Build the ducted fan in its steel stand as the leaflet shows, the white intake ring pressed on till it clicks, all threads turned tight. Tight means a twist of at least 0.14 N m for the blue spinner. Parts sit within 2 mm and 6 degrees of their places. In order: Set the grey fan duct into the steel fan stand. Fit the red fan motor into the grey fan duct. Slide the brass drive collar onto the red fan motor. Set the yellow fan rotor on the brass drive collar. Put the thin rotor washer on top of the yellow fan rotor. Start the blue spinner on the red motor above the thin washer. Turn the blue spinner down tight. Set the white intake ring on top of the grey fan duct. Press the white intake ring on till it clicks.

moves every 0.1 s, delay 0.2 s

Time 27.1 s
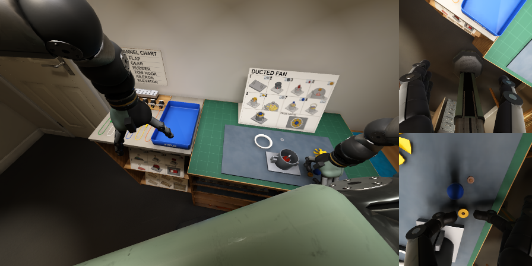C552 R621654311499600500512500401024t500478629i523603629m500520631r477601631e633519269 L458591315501600500596499529126t500576645i523426647m500426647r477426647e396502275

Rt500503500m500495500
Rt500503500m500495500
Rt500504500m500495500
Rt500498500m500495500
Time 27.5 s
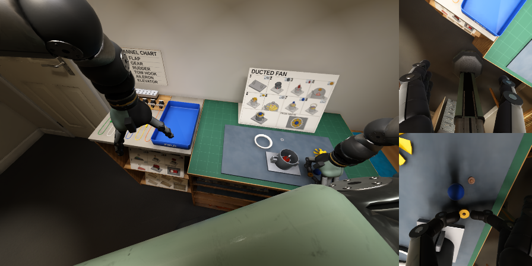C552 R621654311499600500512500401015t500482629i523603629m500514631r477600631e633519269 L458591315501600500596499529126t500576645i523426647m500426647r477426647e396502275

Rt500501499i500499501m500497498r500502498
Rt500503497i500496504m500495496r500499500
Ri500494505m500496497r500498502
Rt500505498i500494505m500495498r500497502
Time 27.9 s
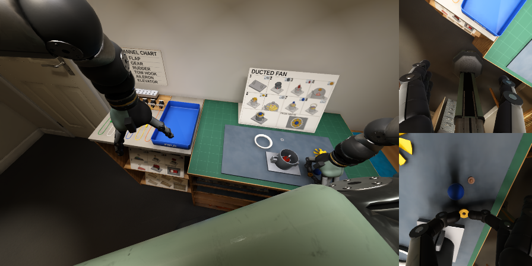C552 R621654311499600500512500401013t500481629i523602629m500512631r477600632e633519269 L458591315501600500596499529126t500576645i523426647m500426647r477426647e396502275

Rt500505498i500494505m500493497r500497502
Rt500506498i500494505m500492497r500497502
R499499499t500506497i500493505m500491496r500498502
R499492499i500495503r500499501
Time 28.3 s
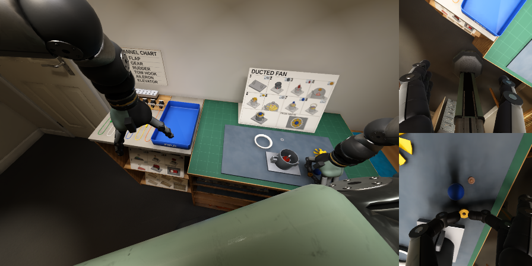C552 R621654311499600500512500401012t500482629i523596635m500512631r477592638e633519269 L458591315501600500596499529126t500576645i523426647m500426647r477426647e396502275

R498484499
R491472503i500496503m500491495r500499501
R481462509i500493504
R470461516
